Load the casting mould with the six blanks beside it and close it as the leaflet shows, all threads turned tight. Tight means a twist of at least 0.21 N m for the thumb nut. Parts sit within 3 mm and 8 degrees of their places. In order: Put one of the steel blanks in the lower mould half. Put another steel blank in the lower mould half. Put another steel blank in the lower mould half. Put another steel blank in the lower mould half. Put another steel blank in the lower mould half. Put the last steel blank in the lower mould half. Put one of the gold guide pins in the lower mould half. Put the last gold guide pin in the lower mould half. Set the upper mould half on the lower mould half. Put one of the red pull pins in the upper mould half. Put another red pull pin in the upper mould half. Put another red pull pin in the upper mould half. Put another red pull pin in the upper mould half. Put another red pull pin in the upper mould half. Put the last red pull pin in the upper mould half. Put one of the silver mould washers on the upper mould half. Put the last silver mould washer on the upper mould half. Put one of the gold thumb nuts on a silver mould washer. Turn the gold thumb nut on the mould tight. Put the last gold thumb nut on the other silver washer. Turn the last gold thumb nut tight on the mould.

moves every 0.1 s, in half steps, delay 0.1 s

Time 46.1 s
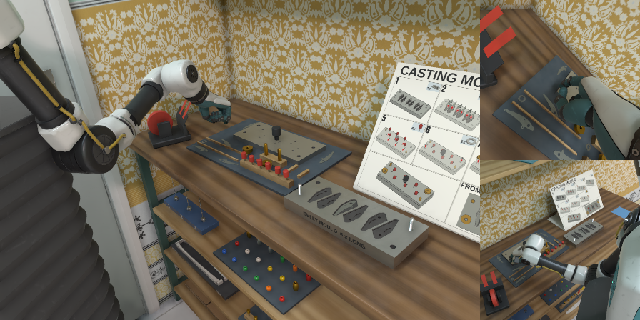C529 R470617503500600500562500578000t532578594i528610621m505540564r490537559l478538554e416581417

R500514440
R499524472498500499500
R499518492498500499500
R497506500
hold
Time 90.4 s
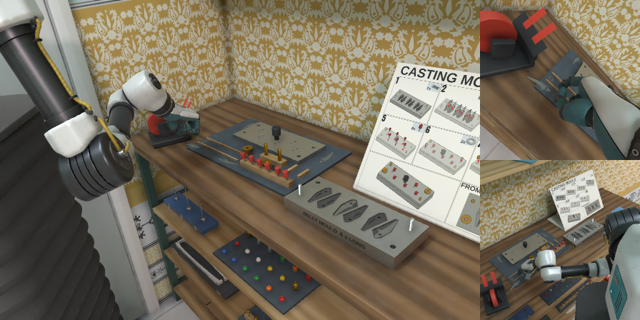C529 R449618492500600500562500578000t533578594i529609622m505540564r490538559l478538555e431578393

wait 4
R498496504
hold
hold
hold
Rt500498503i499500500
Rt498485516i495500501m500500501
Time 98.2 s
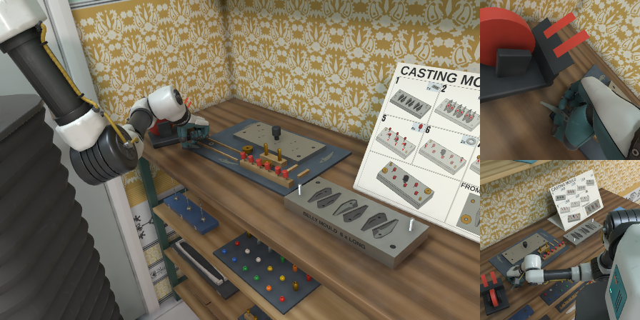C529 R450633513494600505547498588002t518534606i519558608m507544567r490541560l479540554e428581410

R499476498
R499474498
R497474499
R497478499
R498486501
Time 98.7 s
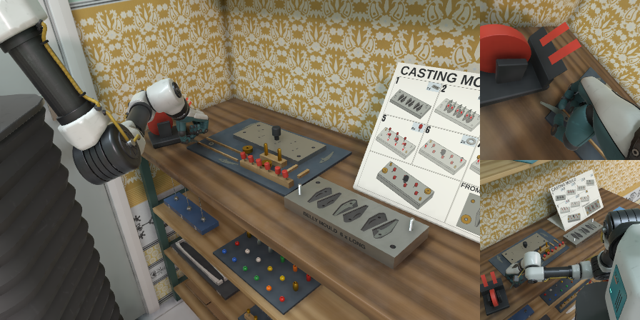C529 R450628513494600505547498588002t518534606i519558608m507544567r490541560l479540554e430580409

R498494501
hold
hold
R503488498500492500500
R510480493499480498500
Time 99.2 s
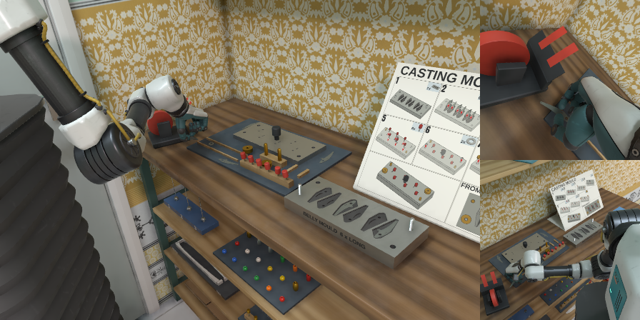C529 R450626513494600505547499588002t518534606i519558608m507544567r490541560l479540554e430580409

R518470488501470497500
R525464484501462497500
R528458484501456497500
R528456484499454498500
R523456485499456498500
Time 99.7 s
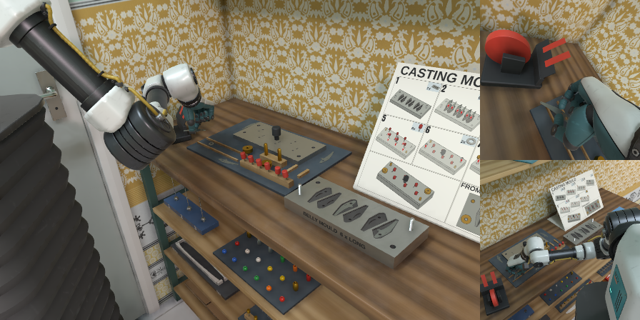C529 R457618509495600503516498599002t518534606i519558608m507544567r490541560l479540554e449570404

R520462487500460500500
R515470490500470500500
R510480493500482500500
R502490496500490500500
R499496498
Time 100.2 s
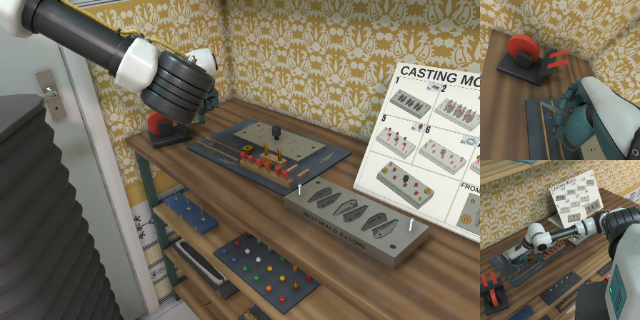C529 R462610506495600502487498599002t518534606i519558608m507544567r490541560l479540554e469549402

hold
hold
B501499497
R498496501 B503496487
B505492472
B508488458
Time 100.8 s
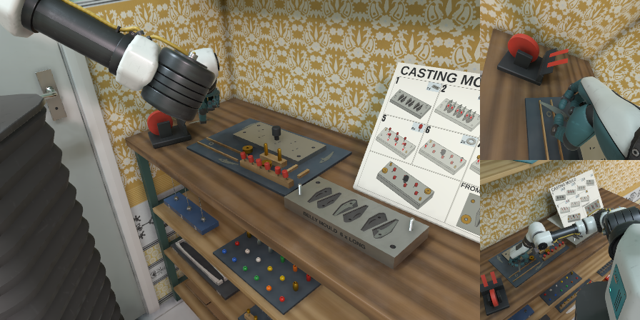C529 R464610505495600502488498599002t518534606i519558608m507544567r490541560l479540554e471548401

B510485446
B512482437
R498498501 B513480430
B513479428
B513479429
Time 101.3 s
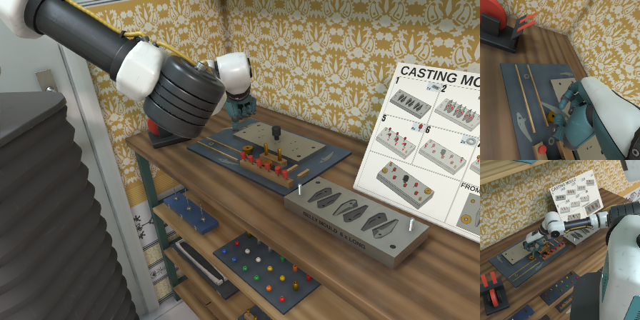C529 R491610485495600503509498600002t518534606i519558608m507544567r490541560l479540554e475548382

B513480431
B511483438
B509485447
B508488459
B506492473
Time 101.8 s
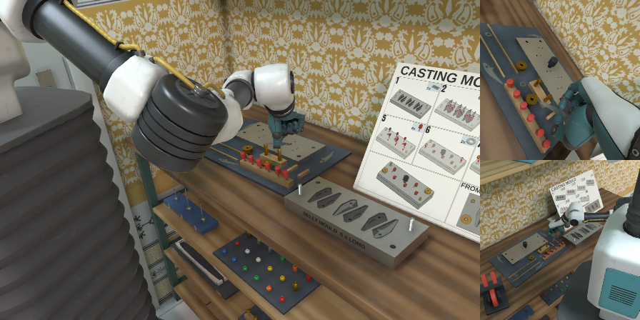C529 R516610456496600504533498594002t518534606i519558608m507544567r490541560l479540554e476548360

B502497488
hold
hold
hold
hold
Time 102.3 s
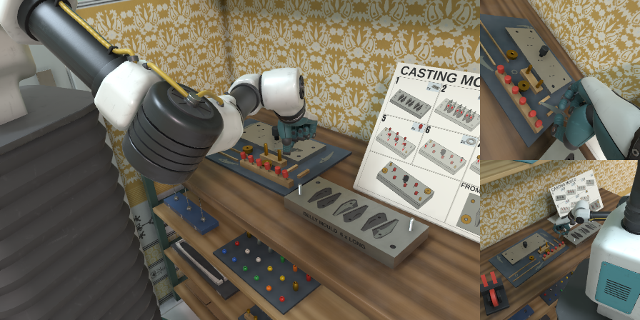C529 R520610449497600504538497592002t518534606i519558608m507544567r490541560l479540554e475548355

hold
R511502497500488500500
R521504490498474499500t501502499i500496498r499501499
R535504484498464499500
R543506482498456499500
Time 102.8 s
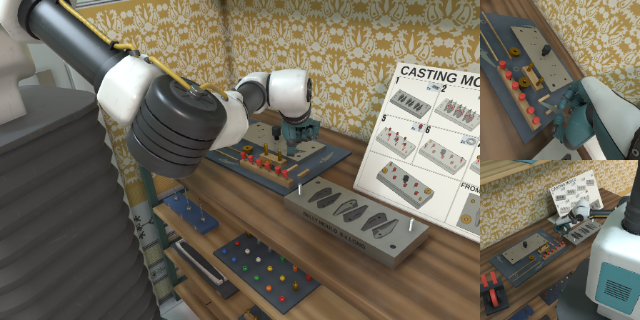C529 R522611448496600503529498596002t518534606i519558608m507544567r490541559l479540554e478546356

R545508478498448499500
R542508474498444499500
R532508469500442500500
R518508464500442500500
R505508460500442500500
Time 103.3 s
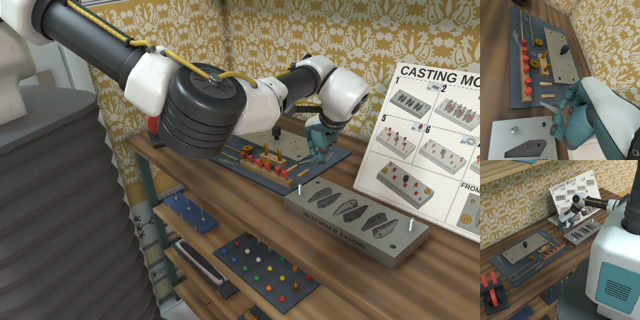C529 R533613442496600501488499599002t519533607i518557608m507544566r490542559l478540554e484547367

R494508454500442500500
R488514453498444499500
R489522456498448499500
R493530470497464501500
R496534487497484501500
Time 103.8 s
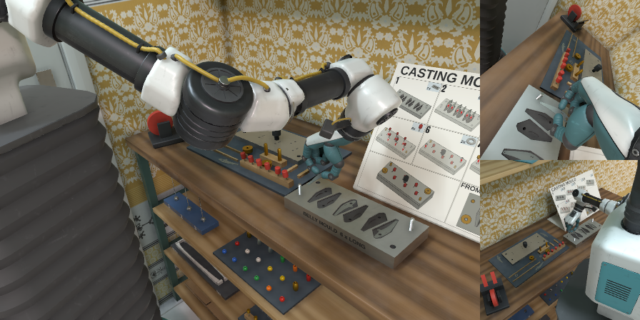C529 R534618429496600499436498577002t519533607i518557608m507544566r490542559l478540554e485550379

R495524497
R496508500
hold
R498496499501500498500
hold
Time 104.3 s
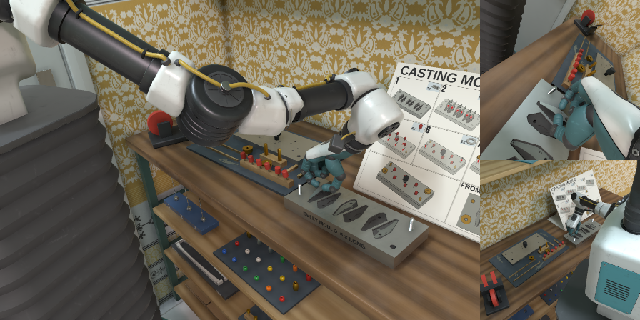C529 R533624427495600498430498572002t519533607i518557608m507544566r490542559l478540554e485553385

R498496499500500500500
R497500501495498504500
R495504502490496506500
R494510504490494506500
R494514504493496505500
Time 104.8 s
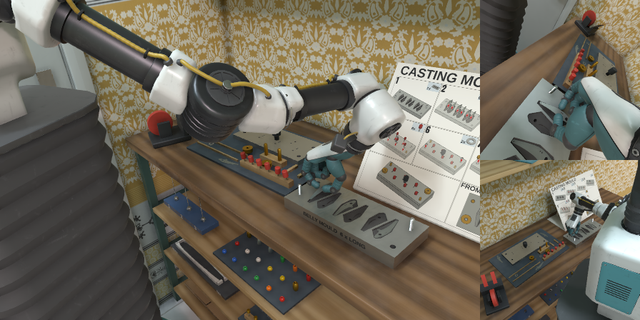C529 R533625427493600495429499571002t519533607i518557608m507544566r490542559l478540554e485553390

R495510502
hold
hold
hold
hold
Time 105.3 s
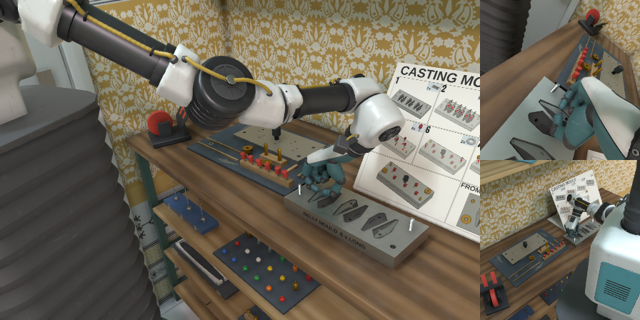C529 R533627428491599491428499569002t519533606i518557608m507544566r490542559l478540554e486552397

hold
Rt499501499i500498499
Rt500501500i500499500
Rt500498500i500502500
Rt500496501i499504500
Rt500495500i499505500
hold
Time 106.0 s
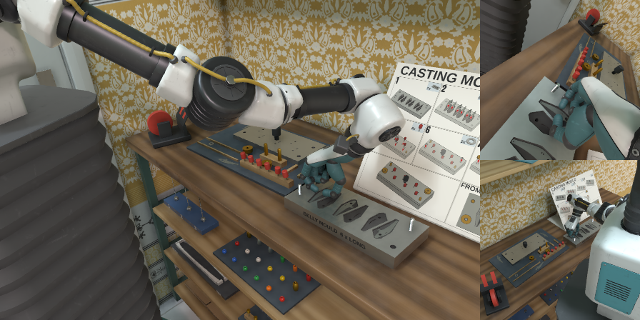C529 R533627427491599491428499569006t519531606i518560608m507544566r490542559l478540554e486552397

hold
hold
Rt500499500
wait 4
R491494500
Rt500500501
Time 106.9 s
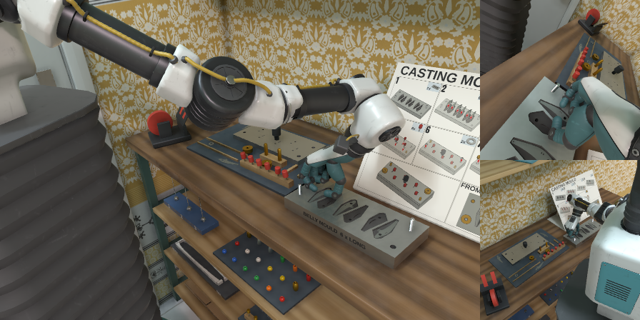C529 R533627427491599491428499569010t519528606i518562608m507544566r490542559l478540554e486552397

Rt500502500i500501500m500500502r500500501l500500501
Rm500500503r500500502l500500502
Rt499501500i500501500m500500503
Rm500500504r500500502l501499503
R496486498t499500500m500500504r500500502l501499503
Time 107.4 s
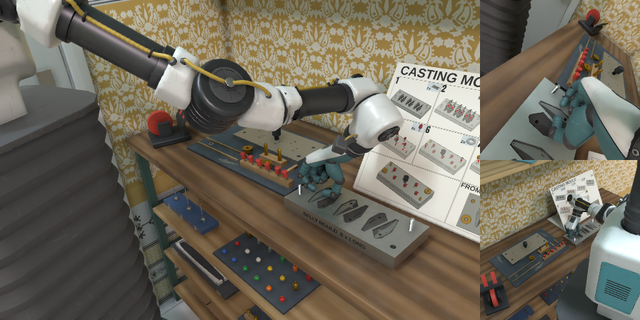C529 R532627427491599491428499569009t519530606i518563608m507543569r490542561l478540555e486553395

R496472498r500500502
R495468497m500500502r500500502l500500502
R494470499r500500502
R496478500
Rr500499501
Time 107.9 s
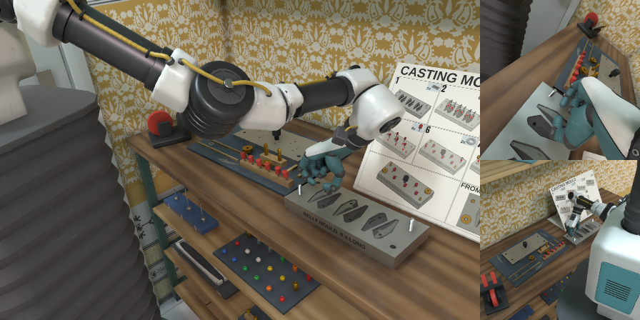C529 R532622427491599491428499569009t518530606i518564608m507543574r490542564l478539559e486553390

hold
Rr500499501
hold
Rt506503502i500503501m500500502
Rt529517501i498522510m499503521r500498509l501499503
Rt543535493i501553506m497537549r498512539l499502522
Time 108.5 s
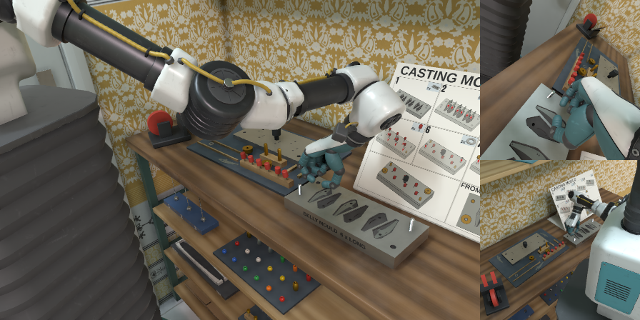C529 R532621427491599491428499569008t519530607i518564608m507543574r490540566l478539559e486552389

Rt539549479i504564492m497591537r493558553l490529543
Rt515554467i510552480m499599506r493601521l482574529
Rt494542473i509527483l483576503
Rt490523483m501518490l488547484
Rt492507497i502500500m501504497r500509493l497514489
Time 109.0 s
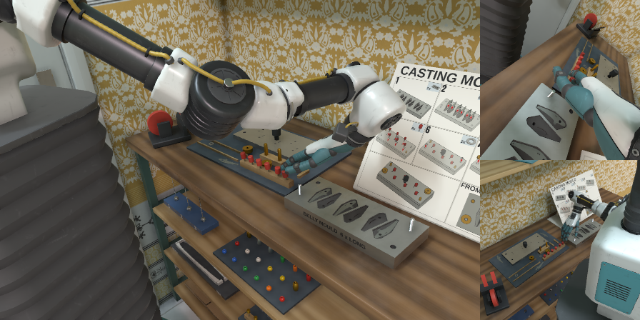C529 R532621427491599491428499569028t562600575i526641599m504644611r483635606l461612595e486552389

Rt494496508i502492508m501466516r501487509l499499501
Rt491487515i502479517m501415503r504439517l504472514
Rt484481517i502475518m501400462r506404485l514431503
Rt479483512m500438441r506421445l517426467
Rt484489505m500482457l510453453
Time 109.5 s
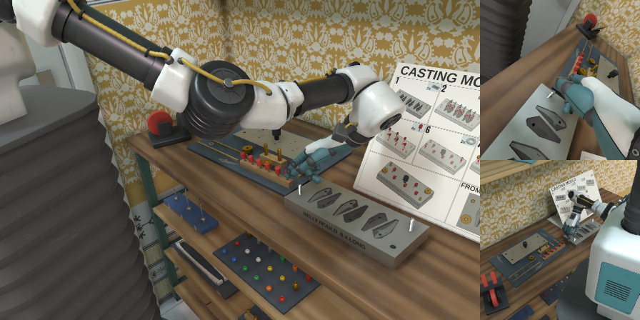C529 R532621427491599491428499569000t545587591i529619617m505545595r489553606l471564601e486552389

Rt492497498i500493503r501495472l506489465
Rt498497500m500500493r500500493l503501490
Rt500497502r500501495l501501495
R491482504501502498500t500497502l500501497
R483466511501504498500t500498501l500500498
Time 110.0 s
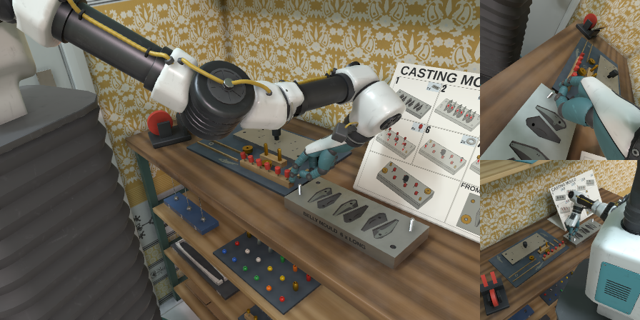C529 R532621427491599491428499569000t533580593i529610621m505540565r490537561l478537557e486552389

R464464526501512498500l500500499
R442474547502520496500
R426484561503524495500
R420492569503526495500
R418496573503528495500
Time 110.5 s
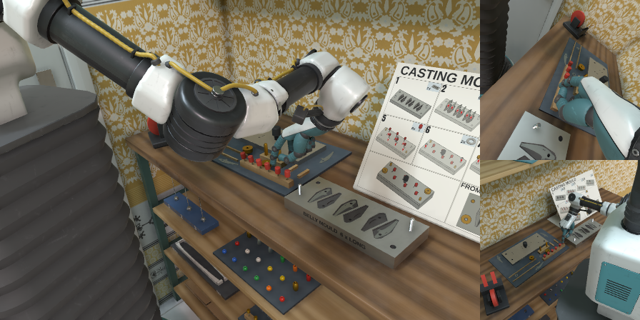C529 R519615439494600494440501580000t533578594i529610621m505540564r490537559l478537554e483552373

R417498574503530495500
R419498571505528496500
R418498573505528496500
R418498573505528496500
R418496573505528496500
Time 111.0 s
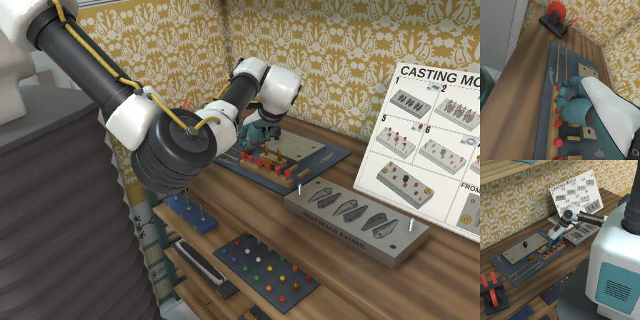C529 R498615458497600497463501593000t533578594i529610621m505540564r490537559l478537554e471562370

R424502569503528495500
R431514564503526495500
R450524544502518496500
R476532521
R494528504
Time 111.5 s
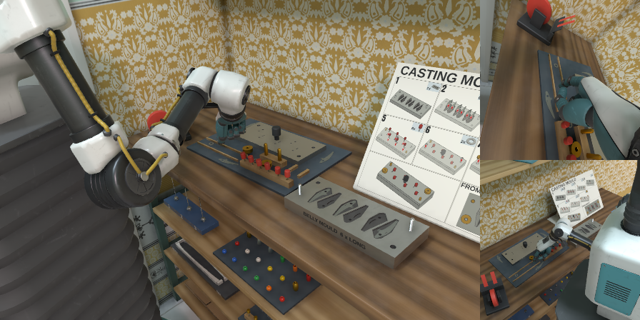C529 R480619474500600500483500599000t533578594i529610621m505540564r490537559l478537554e444581385

hold
hold
R497498501
hold
R498508504500502500500
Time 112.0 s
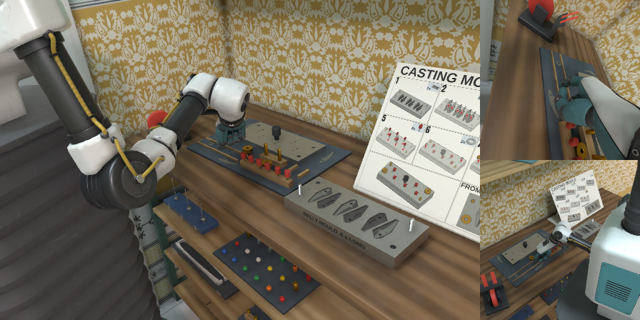C529 R481622474500600500483500599000t533578594i529610621m505540564r490537559l478537554e442582386

R498524504
R498534504
R498530504
R496520498
R492510494
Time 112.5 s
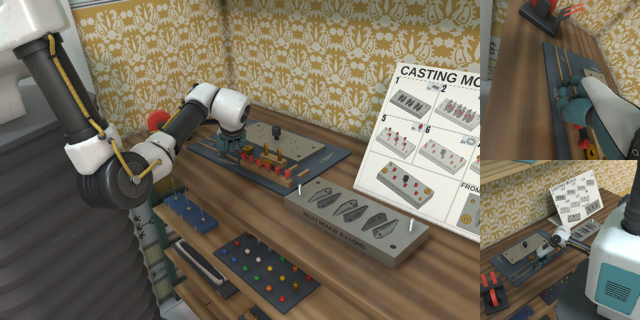C529 R480629474500600500484500599000t533578594i529610621m505540564r490537559l478537554e439583388

R490504488
R492498485
R496498482
R501498480
R505498482i499499501
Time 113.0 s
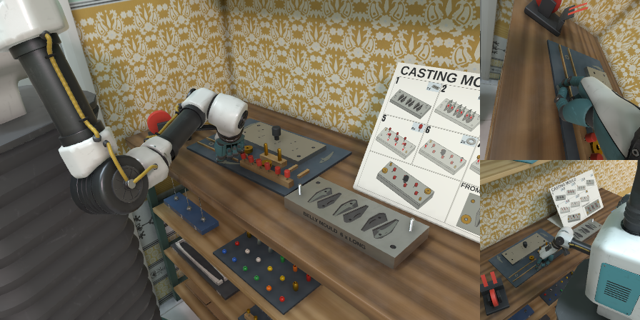C529 R479630470500600501484499599000t533578594i529610621m505540564r490537559l478537554e438582384

R505498482
R506498483
R506498483
R504498488i500499500
R500498496
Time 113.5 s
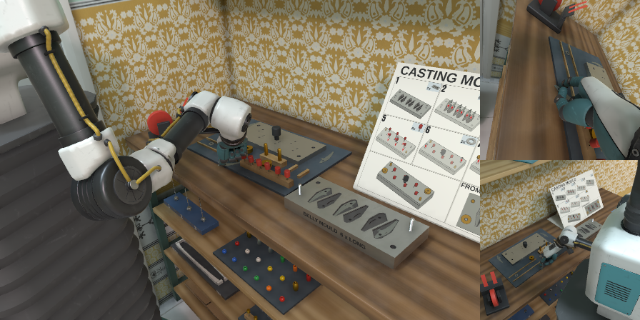C529 R481630465500600501484499599000t533578594i528611621m505540564r490537559l478537554e442580377

hold
hold
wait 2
R501500503
R503502504i501499501
hold
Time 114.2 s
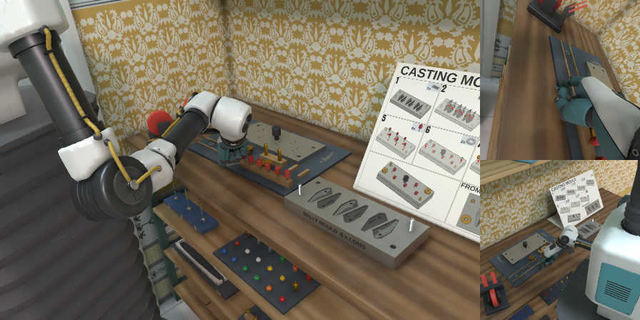C529 R481630465500600501484499599000t533578594i529610621m505540564r490537559l478537554e442580376

R500500500
Ri499500500
Ri499501499
R499492502
R499476502i499499500
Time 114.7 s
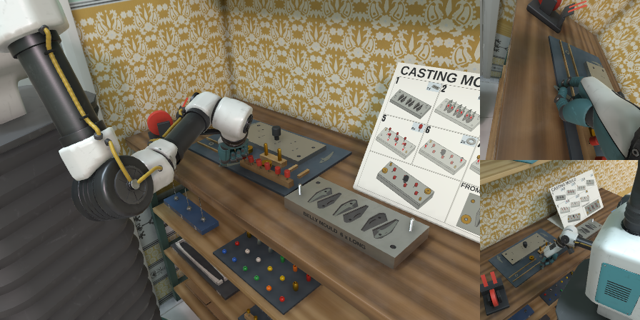C529 R481630465500600501484499599000t533578594i529610622m505540564r490537559l478537554e443580376

R499458502
R497446501
R497446501
R497458501
R499472502
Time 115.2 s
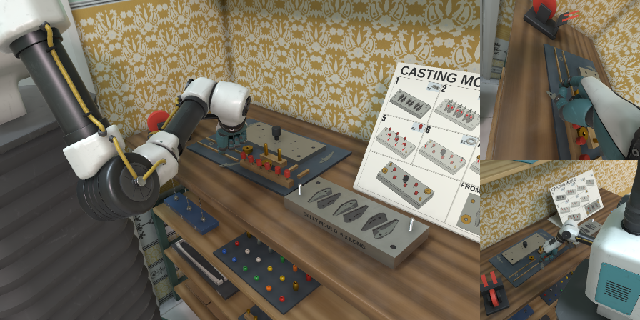C529 R481620465500600501484499599000t533578594i528610621m505540564r490537559l478537554e446578374

hold
hold
hold
Rt500498502
Rt499485515i496499501m501501502r500500501
Rt493454531i491498502m501501505l501501501
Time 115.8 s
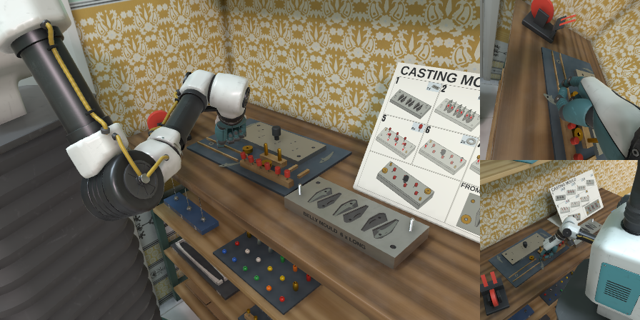C529 R481617465500600500484500599000t533578594i528610621m505540564r490537559l478537554e448577374

Rt487427527i490497502m501502507r500502505l501501503
Rt486430512i492496501r500501504
Rt488454499i495497501m500502505l500501504
Rt494478496m500502504r500500502
Ri499500500
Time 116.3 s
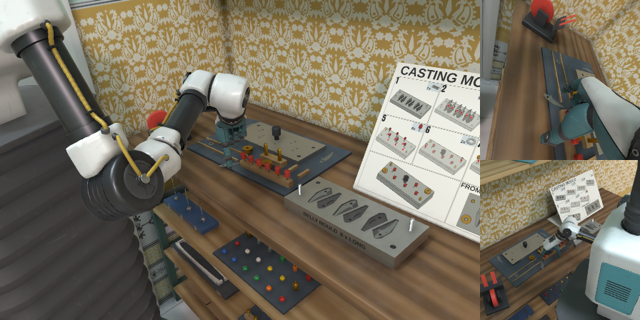C529 R481617465500600500484500599063t518496625i516606624m506542572r490538563l478538557e448577374

Rt499497499r500501501
R499500511499496502500t500511501i500489502r500502502
R500504527498490504500t500511501i500488501
R500512547498482508500t500512500i500490500
R501518564497474510500t500509496i500495498
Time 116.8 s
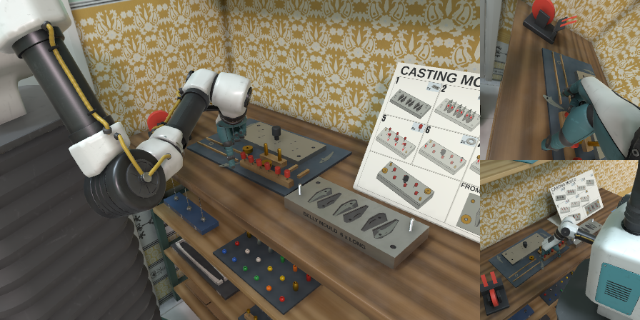C529 R482617467499600500481500598057t516497625i515595627m506544574r490540566l478539559e448578378

R498520557498476508500t500511489i500492488
R496524534500486504500t500512483i500488482
R497520510t501510487i501490485
R498508499t501512493i502491493
Rt501510497i502490498
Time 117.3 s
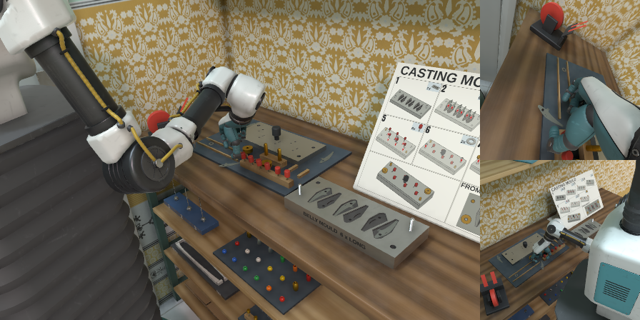C529 R481624478493600498466499594031t516515609i516578609m506544575r490540566l478539559e448581394

R498498499t501511499i501491500
Rt500501499i500499499m500500499r500500499l501500499
Rt500499500i500495500m500499500r499500500l501500500
Rt500499500i500499500
Rt500498499i501495499m500500498r500500499l500501499
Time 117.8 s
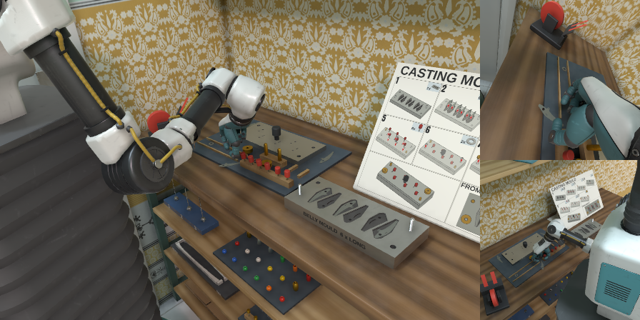C529 R481624478493600498466499594016t517525606i517568607m506544574r490540566l479539559e448581394

Rt500504500i500498500m500501500r501500500l500500501
Rl500500501
Rm500500501r500500501
Rt500499500
Rt500501499i501496499m500500499r500500499l500500499
